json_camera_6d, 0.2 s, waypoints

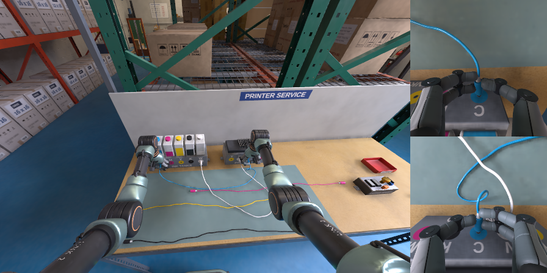R 265 164 837, -1 70 72, -99 9 -10, 4, tips 0 -12 128, 12 9 129, -12 11 130. L -264 189 810, 0 68 73, -100 -1 1, 5, tips 0 12 128, 12 -9 129, -12 -11 130. Base. Camera 1588, 0 -75 -66
{"right": {"position": [0.265, 0.164, 0.837], "rotation": [0.128, 0.712, -0.691, -0.992, 0.086, -0.095], "gripper": 0.004, "thumb": [0.000, -0.012, 0.128], "index": [0.012, 0.009, 0.129], "middle": [-0.012, 0.011, 0.130]}, "left": {"position": [-0.264, 0.189, 0.810], "rotation": [-0.017, 0.733, -0.680, -1.000, -0.010, 0.014], "gripper": 0.005, "thumb": [0.000, 0.012, 0.128], "index": [0.012, -0.009, 0.129], "middle": [-0.012, -0.011, 0.130]}, "base": [0.000, 0.000, 0.000]}

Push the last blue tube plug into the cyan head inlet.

{"right": {"position": [0.264, 0.155, 0.846], "rotation": [0.128, 0.713, -0.689, -0.992, 0.086, -0.095], "gripper": 0.000, "thumb": [0.000, 0.009, 0.112], "index": [0.012, -0.008, 0.118], "middle": [-0.012, -0.009, 0.118]}, "left": {"position": [-0.265, 0.180, 0.819], "rotation": [-0.016, 0.734, -0.679, -1.000, -0.009, 0.014], "gripper": 0.000, "thumb": [0.000, -0.008, 0.112], "index": [0.012, 0.008, 0.118], "middle": [-0.012, 0.009, 0.118]}, "base": [0.000, 0.000, 0.000]}
